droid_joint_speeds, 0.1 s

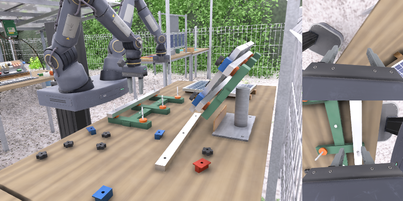R joints -3 45 38 121 -58 52 -7, 326 -23 105, 0 0 -100, -100 -1 0, 46. L joints 44 8 -13 125 -17 31 -104, 216 460 102, 1 0 -100, 87 49 1, 80. Torso joints 579. Base. Camera 910 -874 362, -49 82 -29, 87 50 -5

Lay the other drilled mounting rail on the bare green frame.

[0.74, -0.32, 0.00, -0.06, 0.09, 0.02, -0.98, 0.58, 0.00, 0.00, 0.00, 0.00, 0.00, 0.00, 0.00, 0.27, 0.000, 0.000, 0.000, 0.00]
